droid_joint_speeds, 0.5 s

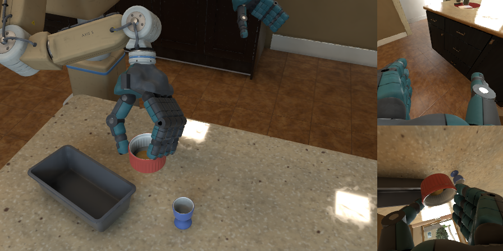R joints 15 55 102 21 -103 9, 497 -623 163, 21 -56 -80, 97 -1 26, 73, tips 0 -52 180, 43 47 184, 14 47 184, -14 47 184, -43 47 184. L joints 12 30 94 63 -56 50, 627 261 81, 66 -51 -55, -62 -78 -2, 156, tips 0 97 180, 43 -93 183, 14 -93 183, -14 -93 183, -43 -93 183. Torso joints 638. Camera 772 -1182 741, -22 73 -64, 95 31 2

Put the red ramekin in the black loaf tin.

[-0.44, 0.50, 0.14, 0.44, 0.04, 0.72, 0.63, 0.000, 0.000, 0.000, 0.000, 0.000, 0.000, 0.000, 0.000, 0.000, 0.000, 0.000, 0.000, 0.000, 0.000, 0.000, 0.00, 0.00, -0.01, 0.00, 0.00, 0.00, 0.00, 0.000, 0.000, 0.000, 0.000, 0.000, 0.000, 0.000, 0.000, 0.000, 0.000, 0.000, 0.000, 0.000, 0.000, 0.000, 0.000]
